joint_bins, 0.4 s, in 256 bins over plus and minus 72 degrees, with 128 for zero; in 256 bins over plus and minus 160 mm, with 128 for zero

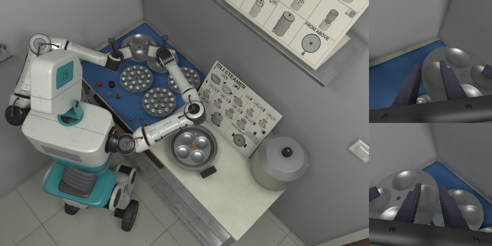R joints 115 54 -110 99 -89 32 39, 645 -165 1052, 70 48 -54, 35 -88 -33, 39. L joints 124 -1 -112 92 -113 81 131, 587 -24 1051, 83 16 -54, 38 -86 33, 39. Torso joints 289. Base. Camera -455 -540 2394, 46 7 -88, 26 -96 6

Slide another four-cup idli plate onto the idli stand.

139 147 132 156 125 139 137 76 139 126 141 146 142 147 142 75 129 128 128 128
